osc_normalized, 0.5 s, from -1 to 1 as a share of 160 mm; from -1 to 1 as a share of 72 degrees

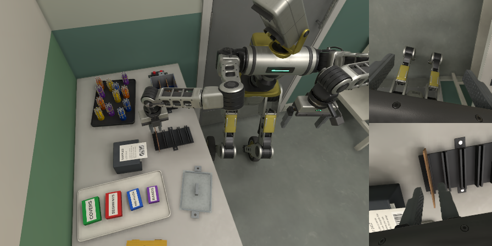R 294 -533 105, 0 0 -100, -29 96 0, 24. L 404 -7 300, 0 0 -100, 0 -100 0, 110. Base. Camera 852 -421 934, -58 1 -81, 0 100 1

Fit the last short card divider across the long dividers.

[0.023, -0.005, -0.026, 0.000, 0.005, -0.030, 0.56, 0.000, 0.000, 0.000, 0.000, 0.000, 0.000, -1.00, 0.000, 0.000, 0.000]
